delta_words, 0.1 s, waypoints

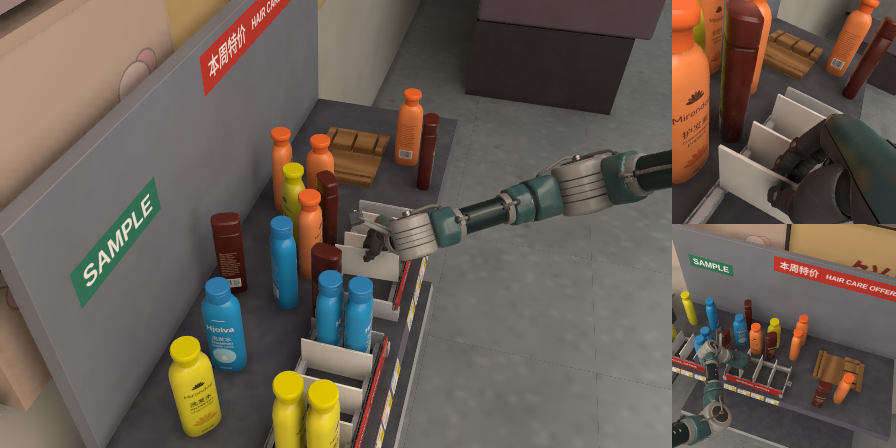R 76 884 925, -34 93 13, 14 -9 99, 0, tips 15 40 124, 22 55 125, 4 53 125, -12 51 122, -28 52 110. Base. Camera 975, 1 65 76, 100 -1 0

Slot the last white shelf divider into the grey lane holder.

R left 3 down 5 ccw 1t499516494i499490496m500496498r500497499l500500500 B500501500
